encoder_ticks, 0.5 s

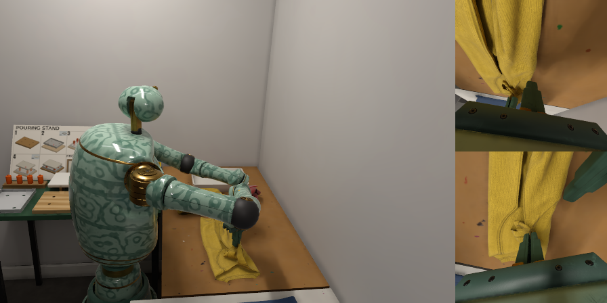R joints 96 44 -106 115 -126 89 -61, 429 -185 68, 0 0 -100, 95 30 0, 3. L joints 69 8 -71 76 105 -83 -20, 485 -98 65, -12 -53 -84, 97 -23 0, 0. Torso joints 297. Base. Camera -102 -1266 878, 37 86 -34, 93 -37 7
3142,2551,843,3359,614,3065,1353,3,2836,2133,1236,2908,3237,1099,1815,0,297,0,0,2048

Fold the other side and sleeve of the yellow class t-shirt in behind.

3153,2537,864,3320,633,3085,1380,0,2879,2197,1219,2970,3277,1031,1877,0,297,0,0,2048
